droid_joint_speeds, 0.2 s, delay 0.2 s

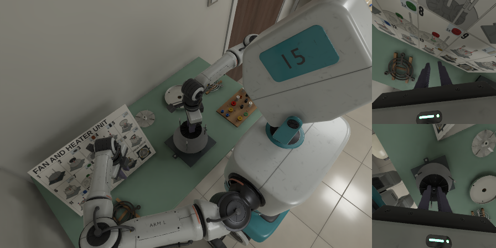R joints 97 9 -94 97 -83 86 28, 389 27 978, 0 0 -100, 87 -50 0, 20. L joints 107 61 -122 98 -84 73 68, 459 363 909, 0 0 -100, 56 -83 0, 26. Torso joints 393. Camera 59 388 1809, 37 -37 -85, -71 -71 0

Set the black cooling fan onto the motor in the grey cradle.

[-0.01, 0.00, -0.01, 0.01, -0.01, -0.01, 0.01, 1.00, 0.00, 0.00, 0.00, 0.00, 0.00, 0.00, 0.00, 0.80, 0.000]
